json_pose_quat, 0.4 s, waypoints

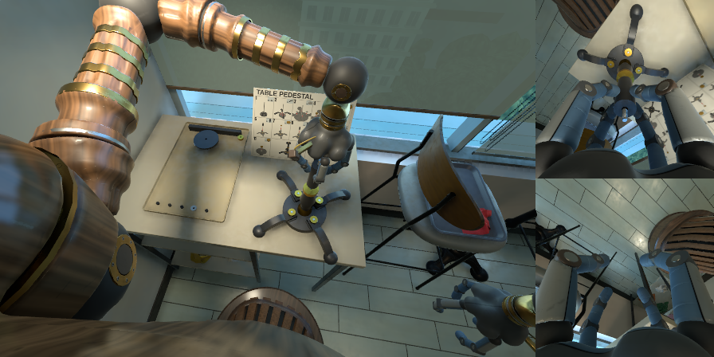R 304 -500 933, 0 0 -100, 0 100 0, 80, tips 0 -50 179, 50 0 179, 0 50 179, -50 0 179. L 514 3 1164, -1 0 -100, -17 99 1, 32, tips 0 26 177, 25 0 178, 0 -25 177, -26 1 178. Base. Camera 102 19 1707, 52 17 -84, 31 -95 0
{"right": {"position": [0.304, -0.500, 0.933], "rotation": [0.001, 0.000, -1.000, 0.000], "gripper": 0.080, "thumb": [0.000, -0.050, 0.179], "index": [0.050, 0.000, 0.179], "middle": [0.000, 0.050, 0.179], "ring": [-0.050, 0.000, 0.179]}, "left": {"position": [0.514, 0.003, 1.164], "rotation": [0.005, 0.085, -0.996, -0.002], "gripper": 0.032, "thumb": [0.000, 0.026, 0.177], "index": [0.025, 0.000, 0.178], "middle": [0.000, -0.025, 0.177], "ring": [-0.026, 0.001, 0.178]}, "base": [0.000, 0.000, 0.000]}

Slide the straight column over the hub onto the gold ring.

{"right": {"gripper": 0.079}, "left": {"position": [0.514, 0.003, 1.137], "rotation": [0.004, 0.085, -0.996, -0.001], "gripper": 0.017, "thumb": [0.000, 0.009, 0.168], "index": [-0.001, 0.000, 0.162], "middle": [0.000, -0.002, 0.165], "ring": [0.001, 0.003, 0.163]}}
